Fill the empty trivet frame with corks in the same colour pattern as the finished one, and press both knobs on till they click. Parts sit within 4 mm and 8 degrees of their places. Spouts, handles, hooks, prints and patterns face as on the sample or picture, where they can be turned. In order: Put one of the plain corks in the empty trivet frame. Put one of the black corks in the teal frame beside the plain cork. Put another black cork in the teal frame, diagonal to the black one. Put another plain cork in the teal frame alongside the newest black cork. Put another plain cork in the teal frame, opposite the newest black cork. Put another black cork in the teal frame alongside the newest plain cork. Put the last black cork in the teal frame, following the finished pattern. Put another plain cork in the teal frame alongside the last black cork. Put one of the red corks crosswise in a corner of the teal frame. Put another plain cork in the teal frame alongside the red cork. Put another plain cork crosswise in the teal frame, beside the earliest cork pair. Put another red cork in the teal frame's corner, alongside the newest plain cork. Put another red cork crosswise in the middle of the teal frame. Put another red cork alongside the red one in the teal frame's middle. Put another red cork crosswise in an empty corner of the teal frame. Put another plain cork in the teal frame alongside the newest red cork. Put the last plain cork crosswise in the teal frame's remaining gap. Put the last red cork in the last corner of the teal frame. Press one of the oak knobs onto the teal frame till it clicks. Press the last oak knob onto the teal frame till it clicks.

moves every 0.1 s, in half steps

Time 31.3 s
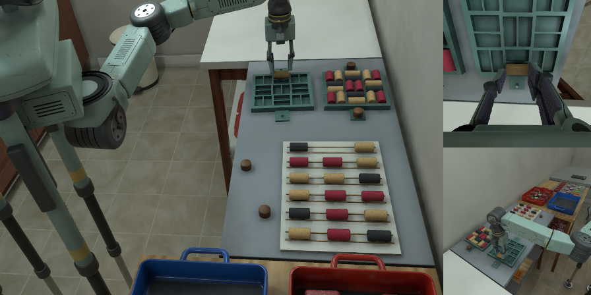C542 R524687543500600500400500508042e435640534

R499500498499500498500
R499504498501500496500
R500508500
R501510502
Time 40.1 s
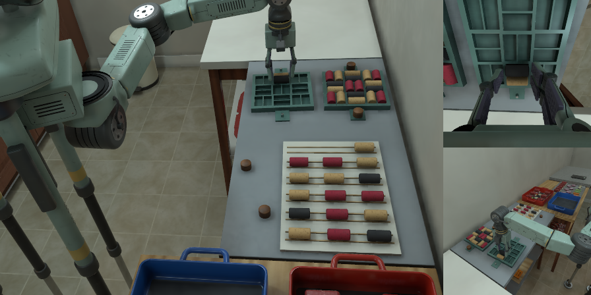C542 R524688536500600500400500508049e434640535

R500490500
R500500500499500498500
R500504500501500496500
R500508500
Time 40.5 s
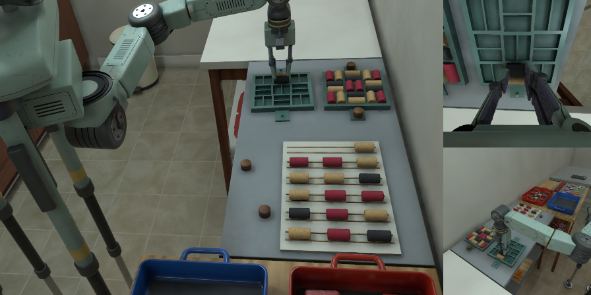C542 R524687536501600500400501508029e433640535

R500510500499500498500
R500514500
R500518500
R500524500
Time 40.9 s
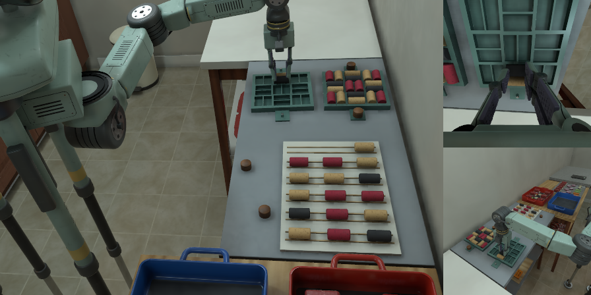C542 R524689536503600500400503508029e433641535

R500526500
hold
R500516500
hold
hold
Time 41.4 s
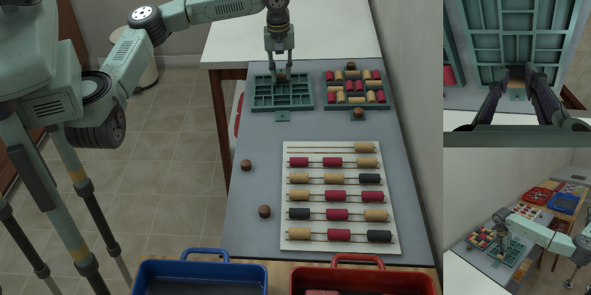C542 R524691536503600500400503508029e433642536

R500496500
R501476496500500500525
R509458474500500500500
R518450449
